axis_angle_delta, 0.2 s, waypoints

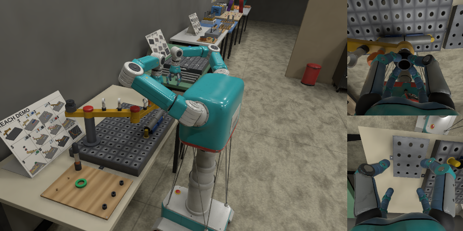R 395 -315 179, 0 1 -100, 54 84 1, 80, tips 0 -47 123, 47 0 123, 0 47 123, -47 0 123. L 360 24 225, 3 -1 -100, 76 -66 3, 23, tips 0 16 123, 19 0 123, 0 -20 123, -18 0 122. Base. Camera -276 1207 868, 34 -79 -50, -90 -43 7

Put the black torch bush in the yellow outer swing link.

right position: 0.0 0.0 0.0; gripper: 8.0; index: 0.1 0.0 0.0; middle: 0.0 0.0 0.0; ring: 0.0 0.0 0.0
left position: -0.1 0.1 -0.9; rotation: 0.47 0.88 0.00 1.0; gripper: 0.8; thumb: 0.0 -1.4 -0.7; index: -2.0 -0.1 -1.1; middle: 0.2 2.0 -0.9; ring: 1.8 -0.1 -0.9
base: 0.0 0.0 0.0
